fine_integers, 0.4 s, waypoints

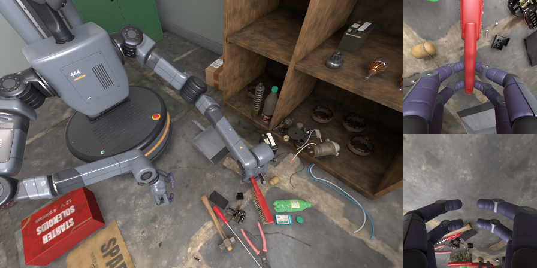R 525 -34 109, 11 13 -99, -75 67 0, 26, tips 22 -23 156, 22 23 156, -22 23 156, -22 -23 156. L 751 335 84, -7 4 -100, -47 -88 0, 15, tips 22 16 175, 22 -18 175, -22 -18 175, -22 16 175. Camera 932 -77 1019, -49 36 -80, 67 73 -9
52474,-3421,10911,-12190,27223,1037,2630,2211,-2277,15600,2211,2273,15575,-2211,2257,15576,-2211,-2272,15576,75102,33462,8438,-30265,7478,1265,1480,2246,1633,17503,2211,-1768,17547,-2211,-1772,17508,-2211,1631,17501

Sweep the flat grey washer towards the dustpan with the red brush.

52468,-3428,10950,-12188,27220,1035,2656,2211,-2275,15587,2211,2221,15571,-2211,2287,15591,-2211,-2220,15572,75143,33445,7365,-30277,7482,1114,18,2240,-1467,15802,2211,2826,14648,-2211,2705,14834,-2211,-2749,14833
